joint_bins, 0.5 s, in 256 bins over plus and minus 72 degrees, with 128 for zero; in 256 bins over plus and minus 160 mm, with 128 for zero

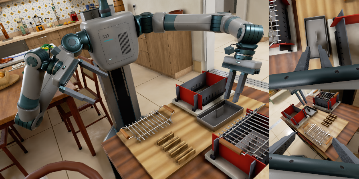R joints 28 48 10 142 -85 94 29, 451 -236 1011, 40 66 -63, 62 -70 -34, 128. L joints 81 43 -79 81 97 -80 -49, 699 237 855, 3 -35 -94, -100 -7 0, 28. Torso joints 615. Camera 1137 -343 1332, -82 31 -48, 45 87 -20

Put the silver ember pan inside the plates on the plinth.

128 128 128 128 128 128 128 255 124 123 127 132 124 132 134 55 128
